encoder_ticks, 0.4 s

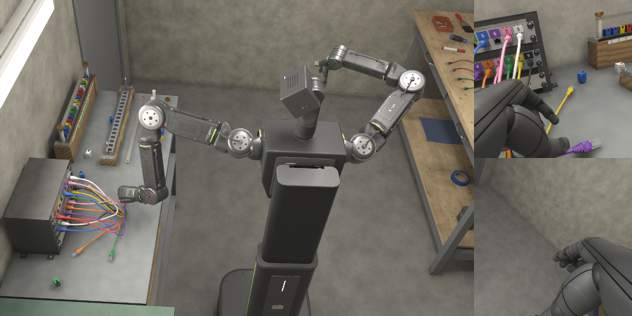R joints 127 44 -113 108 82 -68 65, 545 -159 353, 0 0 -100, 100 0 0, 81, tips 13 -10 103, 18 89 104, 3 90 105, -11 90 102, -24 88 86. L joints 130 68 116 117 -28 -79 -119, 116 626 68, 54 20 -82, 7 -98 -19, 10, tips 12 -23 104, 13 -55 106, 6 -36 62, -9 -34 55, -18 -33 50. Torso joints 813. Base. Camera -1159 343 1588, 70 -7 -71, -2 -100 8
3488,2552,766,3276,2984,1270,2791,81,13,-10,103,18,89,104,3,90,105,-11,90,102,-24,88,86,3524,2826,3364,3382,1730,1154,689,10,12,-23,104,13,-55,106,6,-36,62,-9,-34,55,-18,-33,50,813,0,0,2048

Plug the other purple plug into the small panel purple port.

3486,2552,764,3277,2981,1273,2792,81,13,-10,103,18,89,104,3,90,105,-11,90,102,-24,88,86,3543,2891,3397,3335,1728,1177,626,10,12,-23,104,12,-55,105,5,-36,62,-9,-34,54,-18,-33,50,815,0,0,2048
